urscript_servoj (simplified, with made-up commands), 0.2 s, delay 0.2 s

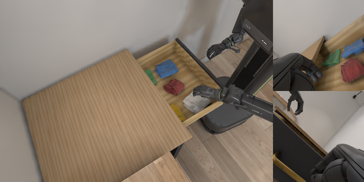R joints -60 26 -25 119 -123 -40 126, 187 -157 768, 62 3 -78, 78 5 62, 0, tips 12 35 105, 18 42 106, 3 41 105, -11 42 102, -23 44 92. L joints 30 53 -61 119 46 -29 5, 434 77 853, 20 -29 -94, -54 77 -35, 30, tips 13 -18 105, 17 -61 105, 3 -61 105, -11 -61 102, -23 -63 92. Torso joints 734. Base. Camera 873 429 1802, -11 -48 -87, -92 38 -9
right: servoj([-1.0556, 0.4528, -0.4434, 2.0683, -2.1381, -0.6927, 2.2042])
right: rq_move(255)
right: set_thumb([0.012, 0.035, 0.105])
right: set_index([0.018, 0.042, 0.106])
right: set_middle([0.003, 0.041, 0.105])
right: set_ring([-0.011, 0.042, 0.102])
right: set_little([-0.023, 0.044, 0.092])
left: servoj([0.5172, 0.9294, -1.0604, 2.0724, 0.8053, -0.5015, 0.0953])
left: rq_move(160)
left: set_thumb([0.013, -0.018, 0.105])
left: set_index([0.017, -0.061, 0.105])
left: set_middle([0.003, -0.061, 0.105])
left: set_ring([-0.011, -0.061, 0.102])
left: set_little([-0.023, -0.063, 0.092])
set_torso([0.734])
set_base([0.000, 0.000, 0.0000])

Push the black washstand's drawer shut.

right: servoj([-1.0830, 0.3137, -0.3320, 2.0611, -1.9195, -0.3757, 1.9515])
right: set_thumb([0.013, 0.038, 0.104])
right: set_index([0.018, 0.040, 0.105])
right: set_middle([0.003, 0.040, 0.105])
right: set_little([-0.023, 0.045, 0.092])
left: rq_move(159)
left: set_thumb([0.012, -0.019, 0.105])
left: set_ring([-0.011, -0.060, 0.102])
